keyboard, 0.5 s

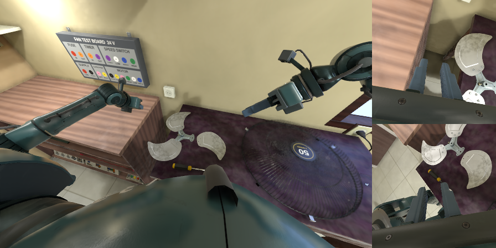R 191 260 281, -61 77 20, 65 33 68, 24. L -251 438 505, 12 80 59, 98 -1 -20, 23. Base. Head 11 49. Camera 1396, 0 75 66, 100 0 0

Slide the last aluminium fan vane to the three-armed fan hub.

B 1 -39 -17.3
